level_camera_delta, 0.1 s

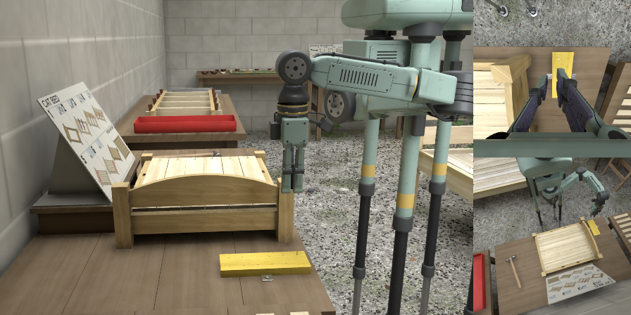R 115 310 927, 1 100 1, 8 1 -100, 16. Base. Camera 489, 0 26 96, 100 1 0

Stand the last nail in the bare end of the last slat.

R506553489499500500500 B500500500
